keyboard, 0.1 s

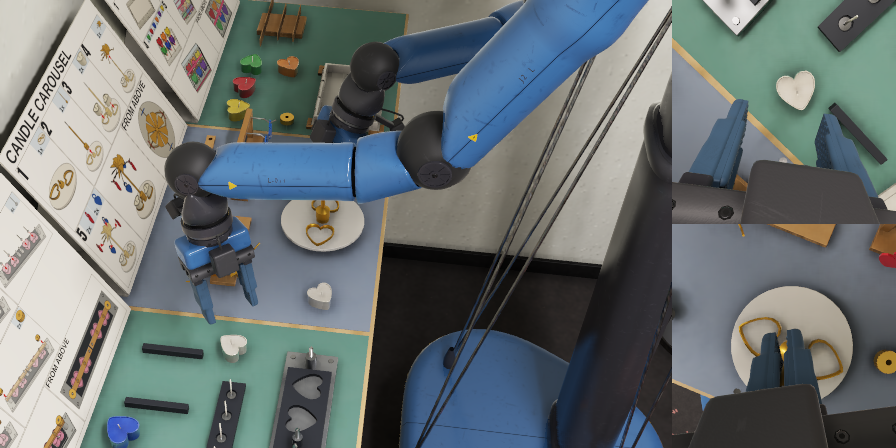R 1 1037 1134, -37 91 -17, -43 0 90, 7. L -123 1051 892, 18 96 -20, -87 6 -48, 56. Base. Camera 1954, 2 70 71, 100 -3 0

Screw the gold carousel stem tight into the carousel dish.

R> f3 x7
